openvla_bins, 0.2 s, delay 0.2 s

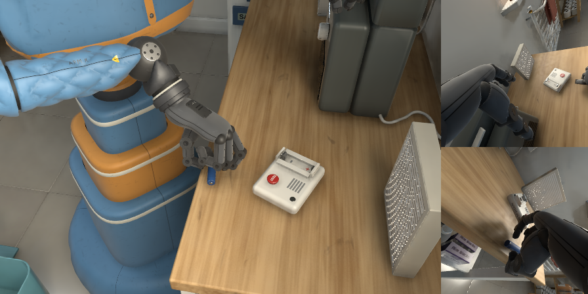R -15 42 731, 1 91 41, 95 12 -30, 15, tips 17 25 107, 26 68 109, 6 44 75, -13 40 67. L 148 -248 646, 2 69 72, -56 -58 58, 96, tips 17 13 122, 29 -106 123, 6 -107 125, -18 -107 121. Camera 562, -3 -70 -72

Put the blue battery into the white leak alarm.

128 129 129 128 128 128 41 128 128 128 128 128 128 128 128 128 128 128 128 128 128 128 128 128 128 255 128 128 128 128 128 128 128 128 128 128 128 128
